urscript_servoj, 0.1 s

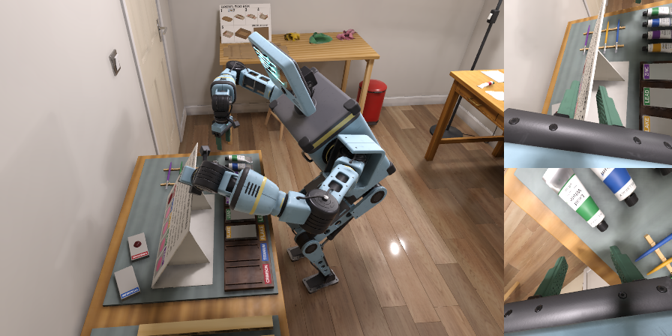R joints 144 57 -100 127 -79 88 -67, 427 -241 81, 1 0 -100, 71 71 0, 68. L joints 139 46 -83 76 -50 71 -85, 635 188 257, 18 -75 -64, -84 22 -49, 29. Torso joints 257. Base. Camera 703 1032 972, -24 -74 -63, -95 32 -1
servoj([2.5204, 0.9995, -1.7538, 2.2111, -1.3854, 1.5358, -1.1615]) # right
rq_move(98) # right
servoj([2.4287, 0.8032, -1.4541, 1.3301, -0.8687, 1.2447, -1.4849]) # left
rq_move(189) # left
set_torso([0.257])
set_base([0.000, 0.000, 0.0000])

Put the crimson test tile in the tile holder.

rq_move(198) # left
set_base([0.000, 0.000, -0.0001])
